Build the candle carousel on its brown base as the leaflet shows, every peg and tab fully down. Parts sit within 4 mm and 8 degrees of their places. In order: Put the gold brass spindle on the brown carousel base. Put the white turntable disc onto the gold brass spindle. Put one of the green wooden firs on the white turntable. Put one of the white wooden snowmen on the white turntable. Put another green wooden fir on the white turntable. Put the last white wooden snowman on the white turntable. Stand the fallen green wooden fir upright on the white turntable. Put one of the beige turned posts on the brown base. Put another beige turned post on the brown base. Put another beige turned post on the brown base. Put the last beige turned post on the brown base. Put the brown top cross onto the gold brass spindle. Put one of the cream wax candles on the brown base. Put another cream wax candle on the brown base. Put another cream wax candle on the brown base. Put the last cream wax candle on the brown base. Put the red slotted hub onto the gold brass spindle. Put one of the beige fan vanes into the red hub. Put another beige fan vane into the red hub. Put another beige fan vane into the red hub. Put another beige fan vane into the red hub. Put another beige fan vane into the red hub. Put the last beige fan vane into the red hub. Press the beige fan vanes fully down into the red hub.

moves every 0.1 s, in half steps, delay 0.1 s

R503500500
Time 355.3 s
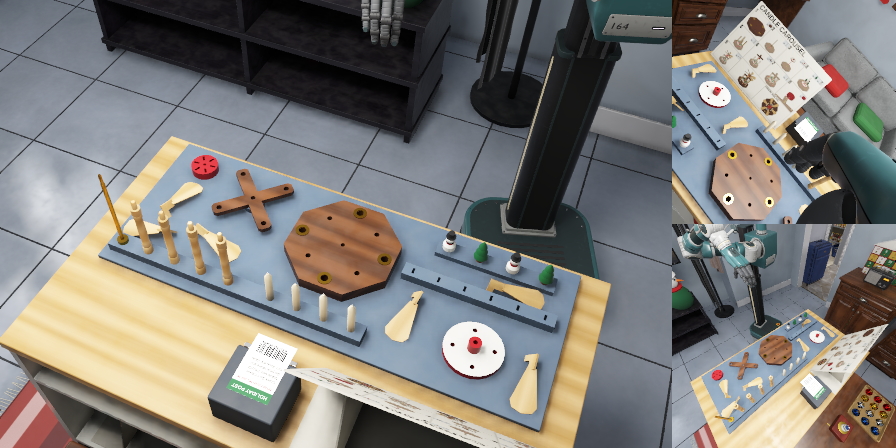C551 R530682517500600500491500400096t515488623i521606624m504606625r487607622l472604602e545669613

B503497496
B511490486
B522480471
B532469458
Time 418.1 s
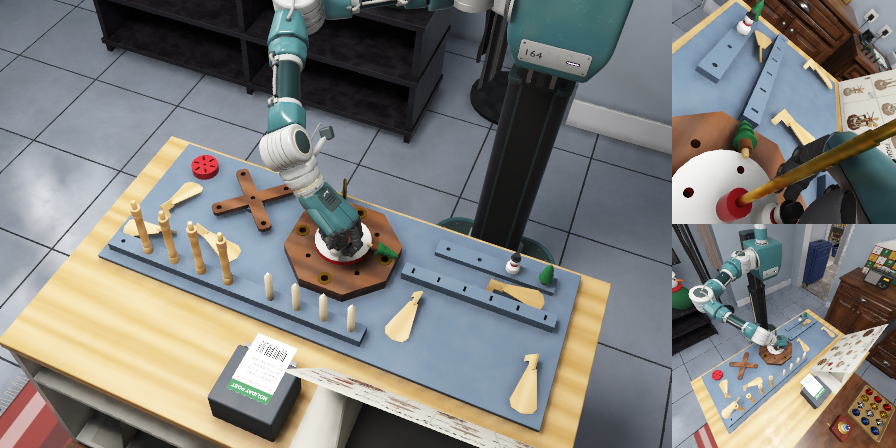C551 R506764457500600494582497443030t515524624i524569625m507569625r490541562l478540556e488694548

R503482500
R503460500
R507448496500502500500r500500502l501500502
R513448491500504500500r500500502
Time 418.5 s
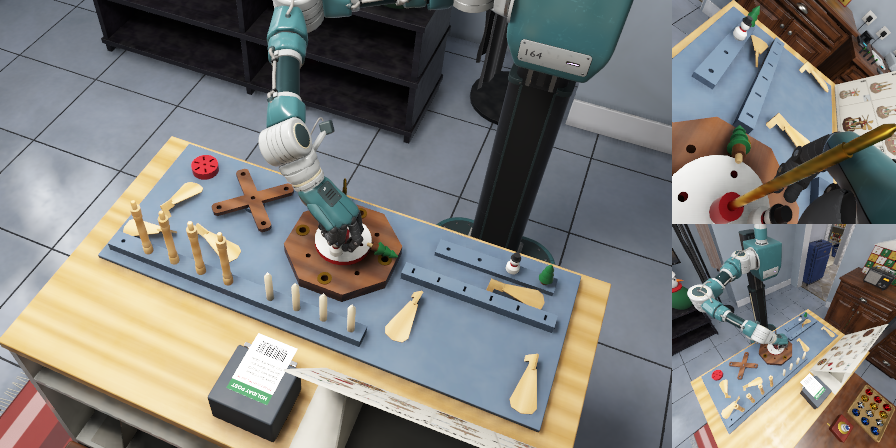C551 R506759457500600494582497443030t515525624i524569625m507569625r490541564l478540558e488693549

R534462473501508502500
R559476449501514502500
R581488434501518502500e505488442
R590492432501522502500
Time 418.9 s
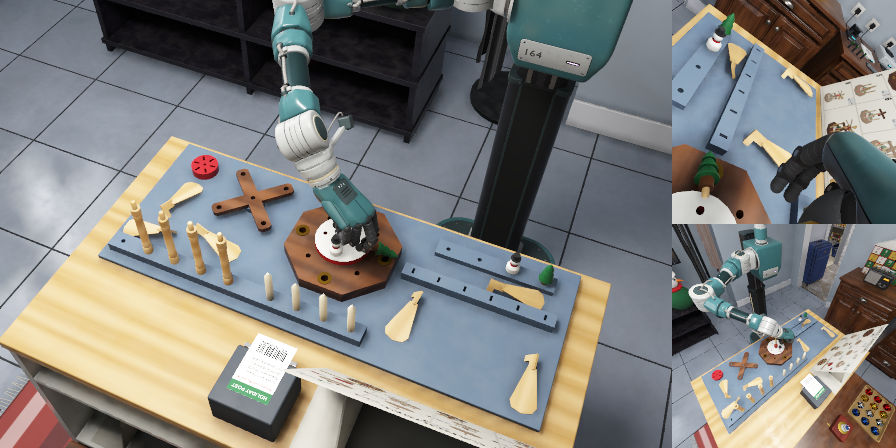C551 R515752449499600495578497437030t515525624i524569625m507569625r490541566l479540559e488691545

R599494446500522500500
R605498462500524500500
R610504480500524500500
R612508495500522500500
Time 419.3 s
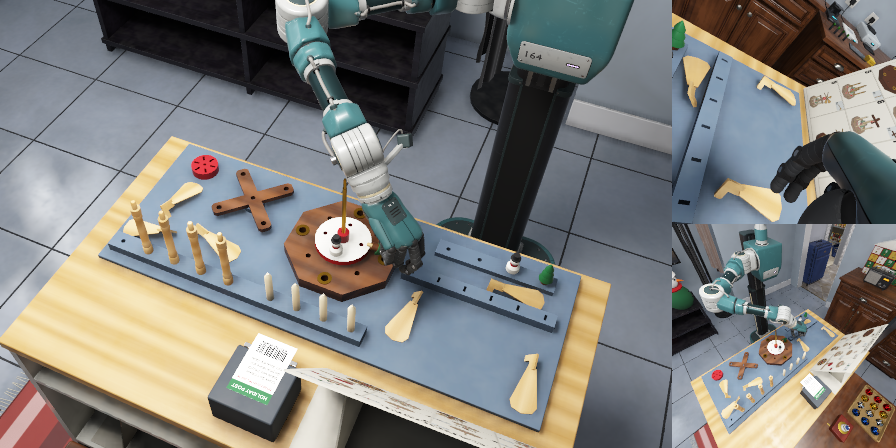C551 R535752439499600497567499425030t515525624i524569625m507569625r490541566l479540559e490688532

R614514506500522500500
R614514509499522498500e517494453
R614514509499522498500
R614514512499524498500
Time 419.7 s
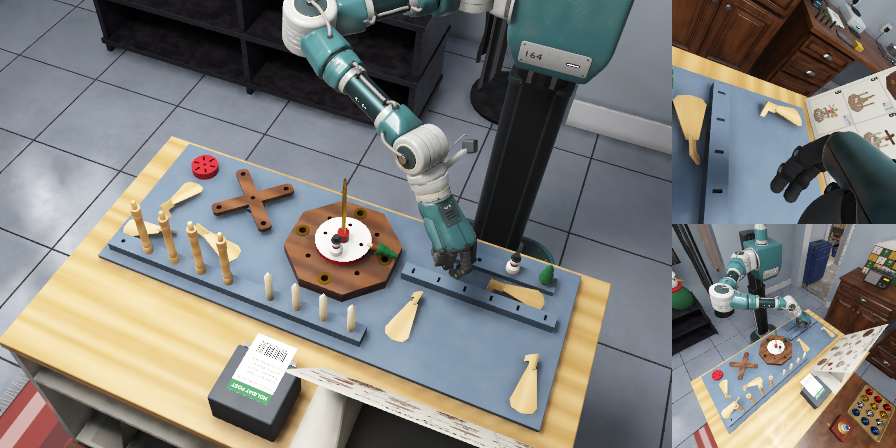C551 R559754440499600498555499416030t515525624i524569625m507569625r490541566l479540559e494687522

R614514512499524498500
R614512512499522498500
R616514510500522500500
R616514510502522499500
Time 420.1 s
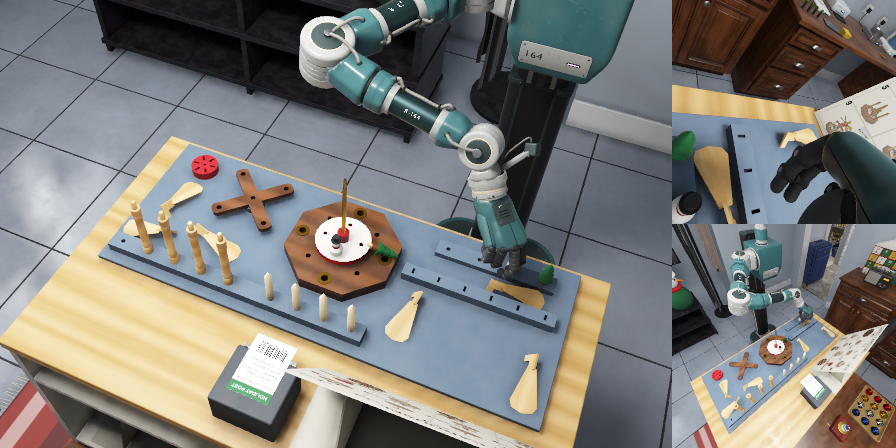C551 R582757443499600499541499409030t515525624i524569625m507569625r490541566l479540559e501693508

R606512511500520497500e568536429
R590510512499516498500e563528442
R559506510500510500500
R527504506500504500500
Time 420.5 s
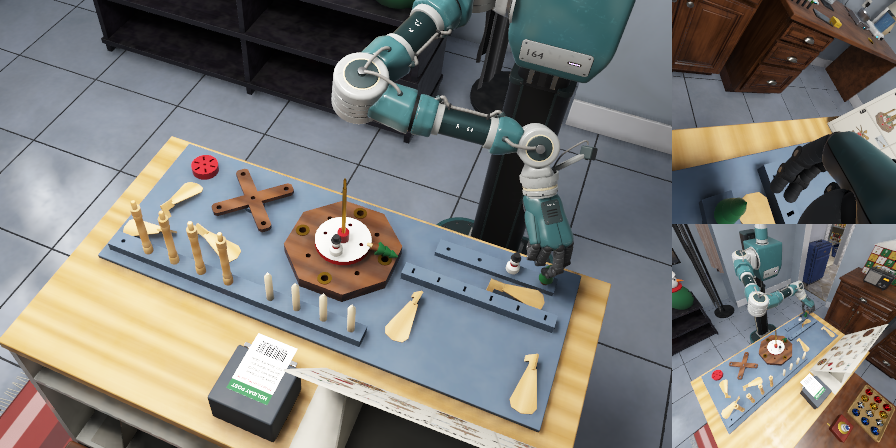C551 R603760445500600500529500404030t515525624i524569625m507569625r490541566l479540559e515700493

hold
hold
R503500500
Rt500499500i500501500m500501500
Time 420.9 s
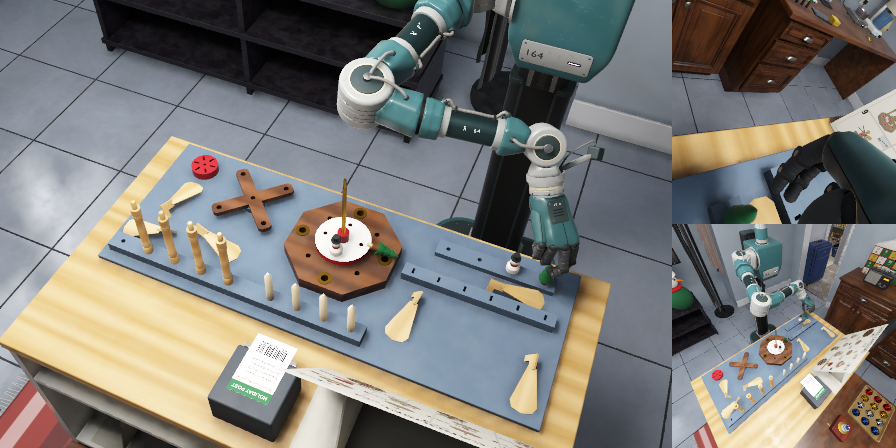C551 R604760445500600500528500404030t515525624i524569625m507569625r490541566l479540559e518702491

R507510502
R514524504
R515536505
R512542505
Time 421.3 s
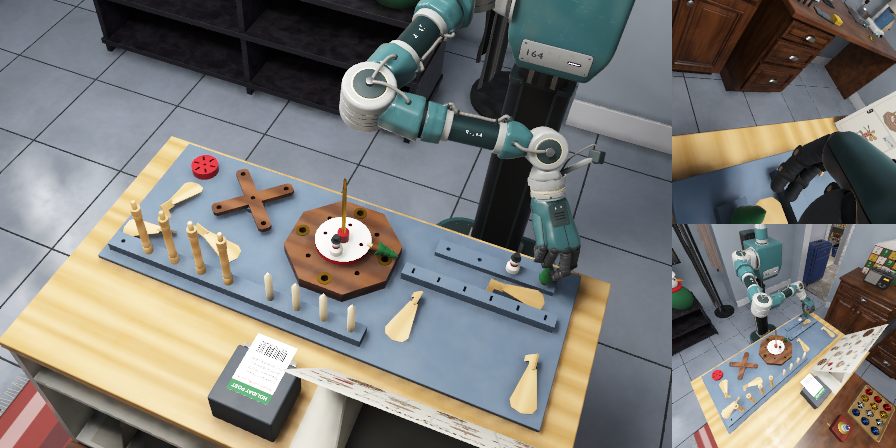C551 R606764446500600500528500404031t515524624i524570625m507570625r490541566l479540559e519703491

R508544503
R508542503e513522499
R507528502
hold
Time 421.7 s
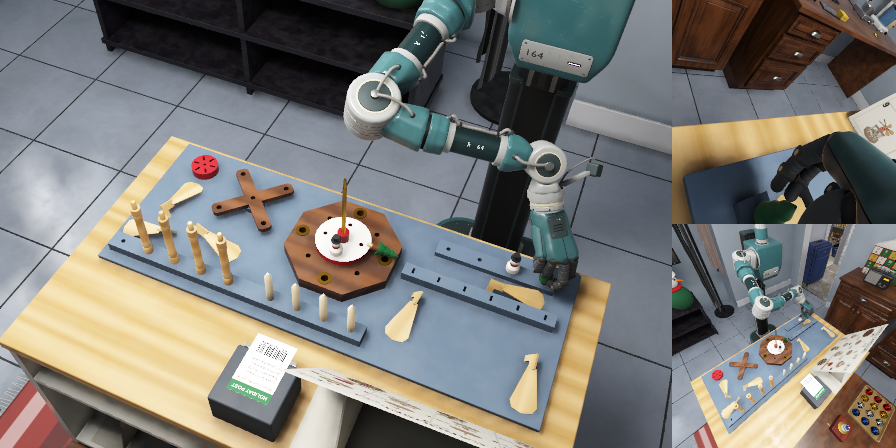C551 R607772446500600500528500404031t515524624i524570625m507570625r490541566l479540559e521709491

hold
hold
Rt500503500i500496500m500496500
Rt500505500i500495500m500495500
Ri500495500m500495500
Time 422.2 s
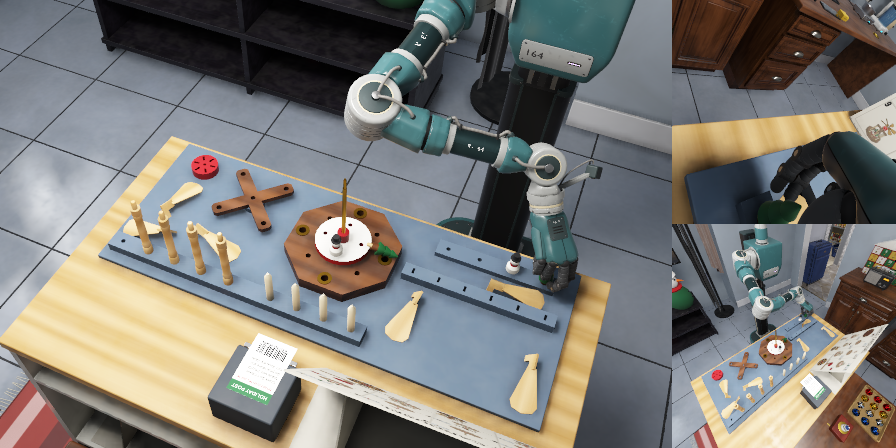C551 R607773446500600500528500404028t515525624i524568625m507568625r490541566l479540559e521710491

Rt500504500i500495500m500495500
Rt500504500i500495500m500495500
Ri500495500m500495500
Rt500499500i500495500m500500499
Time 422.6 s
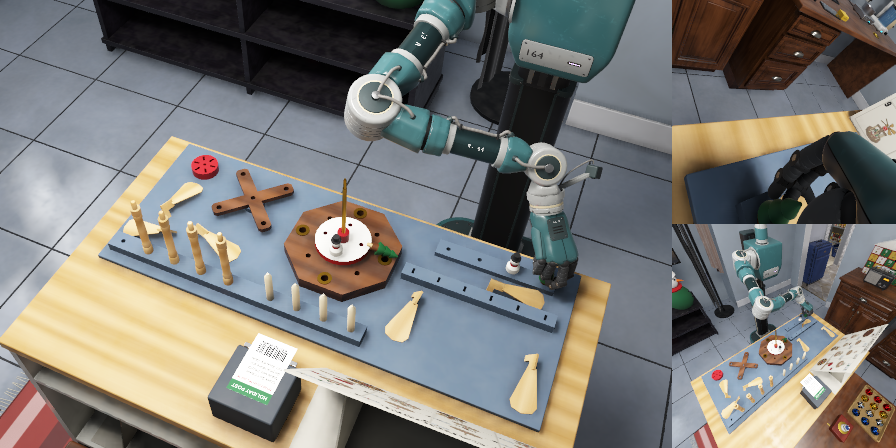C551 R607773446500600500528500404018t515529624i524562625m507563626r490541566l479540559e521710491

Ri500494500
Rt501505499i499498499m500497499
Rt501512498i499498499m499494499r500500498l500500498
R503494503t501510498i499499499r500500497
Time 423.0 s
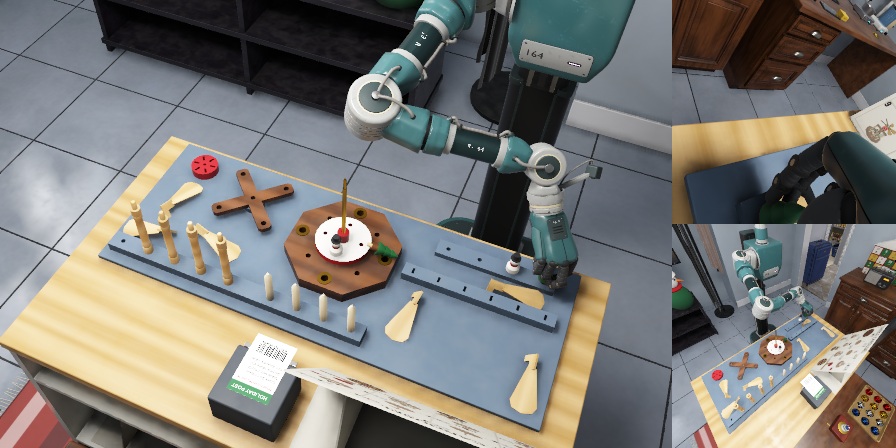C551 R607773446500600500528500404016t515529624i524558625m507562625r490541566l479540559e521710491

R504474505501502502500t500509498i499497499m499494498l501500497
R506454516500504500500i499496498m500493497r500500497
R514448543500506500500i499495498m500492497r500500497l501500498
R508452570500508500500t500508498i500496499l500500498e494486500
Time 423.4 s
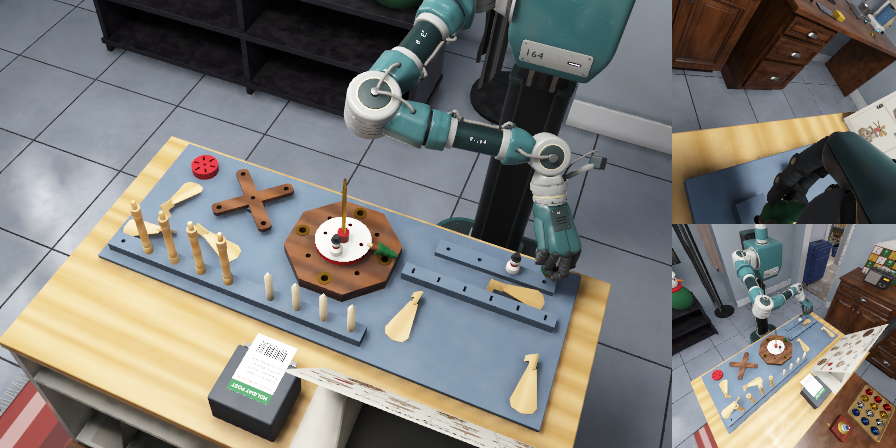C551 R608766448500600500526500403013t515532624i523557625m506562626r490541562l479540556e521708490

R483456581498512501500t500510497m500491497r500500497l500500498e476482513
R450464576498516501500t500512496m500491496l500500498
R418478558500516500500t500513496i499496499m500490496r500501497l500501498
R398492541503514500500l500501498
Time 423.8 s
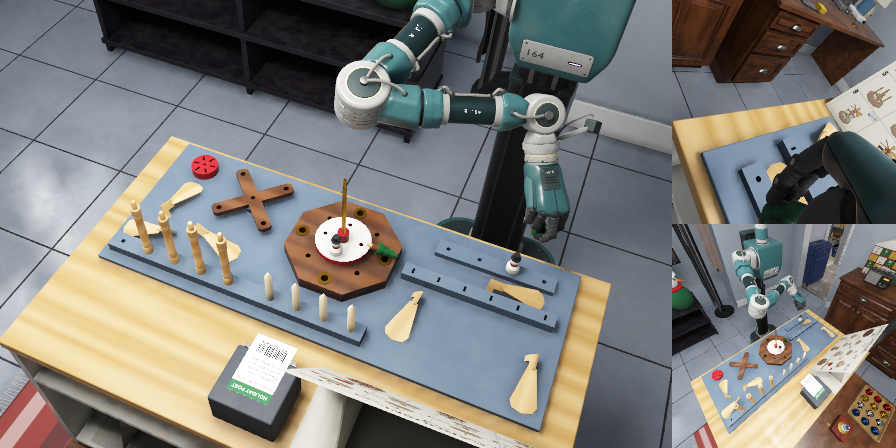C551 R601758464500600499517500401012t515532624i524556625m506562626r491540559l479540554e516705493

R387498532503512500500t499512497l500501498e412472609
R386500528501512502500t499508498i499498499m500492496r499501498e418468619
R386500525501512502500l500501499e428466630
R388500527501512502500i500499499r499501499e440466638
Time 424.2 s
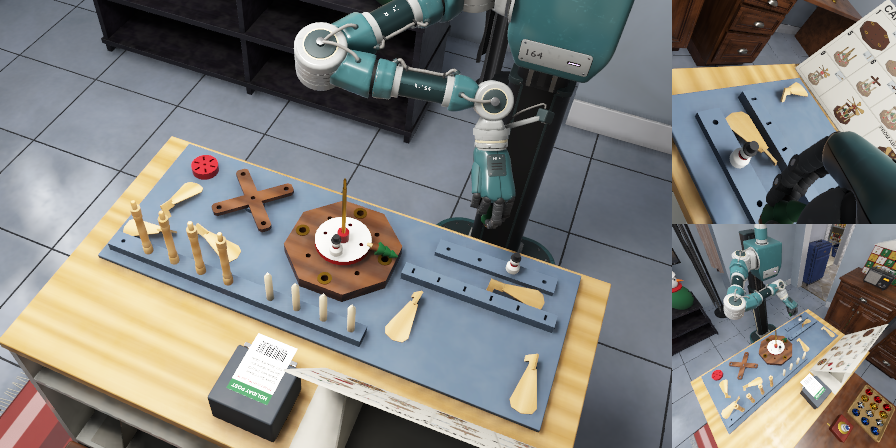C551 R578757471500600500508500400012t514531624i523556625m507562626r490542556l479541552e499700515

R388500527501512502500r500501499
R388500527501512502500
R388500527500512500500
R388500527500512500500t500510497m499491496
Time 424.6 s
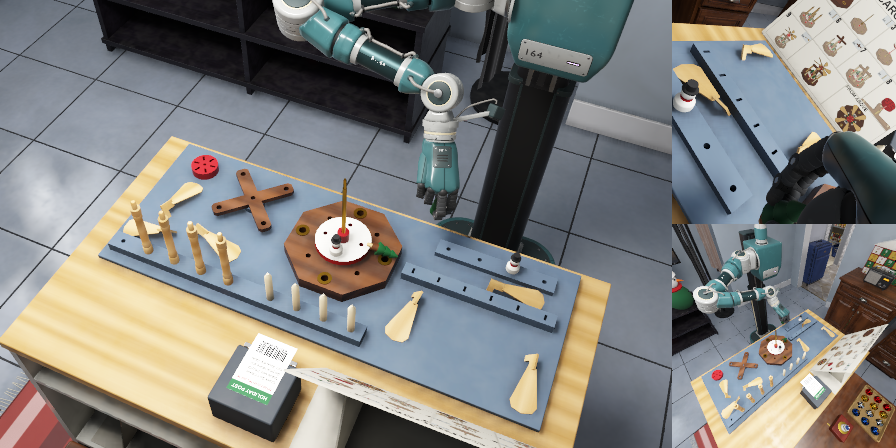C551 R554758476500600501499501400013t514531624i524556624m507562626r490543556l478542551e489694544

R388500527501512502500t500512497i499498500m499490496
R388500527501512502500t500513496i499497499m499489495
R391498527500512500500
R391498524500512500500
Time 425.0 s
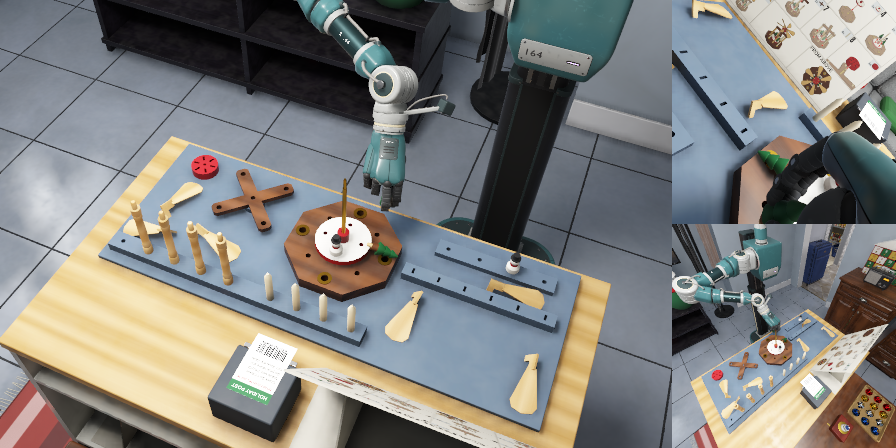C551 R530758481499600501490501400012t514532624i523556625m507562626r490543556l478542551e489689570

R389496513500514500500
R396494493500514500500
R418488455500514500500
R447490430501514502500
